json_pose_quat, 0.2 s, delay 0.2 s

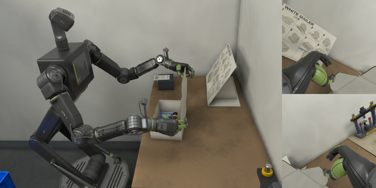R 672 -242 201, 40 85 -35, 90 -43 1, 35, tips 15 22 125, 23 72 125, 7 72 126, -10 40 67, -21 39 60. L 671 214 200, 40 -85 -34, -91 -42 0, 35, tips 15 -22 124, 24 -72 125, 6 -72 126, -10 -40 66, -22 -39 60. Base. Camera 799 -1210 884, -25 84 -48, 97 23 -11
{"right": {"position": [0.672, -0.242, 0.201], "rotation": [0.303, -0.692, -0.441, -0.485], "gripper": 0.035, "thumb": [0.015, 0.022, 0.125], "index": [0.023, 0.072, 0.125], "middle": [0.007, 0.072, 0.126], "ring": [-0.010, 0.040, 0.067], "little": [-0.021, 0.039, 0.060]}, "left": {"position": [0.671, 0.214, 0.200], "rotation": [0.308, 0.691, -0.440, 0.484], "gripper": 0.035, "thumb": [0.015, -0.022, 0.124], "index": [0.024, -0.072, 0.125], "middle": [0.006, -0.072, 0.126], "ring": [-0.010, -0.040, 0.066], "little": [-0.022, -0.039, 0.060]}, "base": [0.000, 0.000, 0.000]}

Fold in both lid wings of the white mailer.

{"right": {"position": [0.670, -0.200, 0.190], "rotation": [0.288, -0.704, -0.423, -0.493], "gripper": 0.018, "thumb": [0.015, 0.031, 0.125], "index": [0.023, 0.065, 0.126], "middle": [0.007, 0.061, 0.126]}, "left": {"position": [0.669, 0.174, 0.189], "rotation": [0.294, 0.704, -0.419, 0.492], "gripper": 0.018, "thumb": [0.015, -0.030, 0.125], "index": [0.024, -0.061, 0.126], "middle": [0.006, -0.062, 0.126], "little": [-0.021, -0.039, 0.060]}}
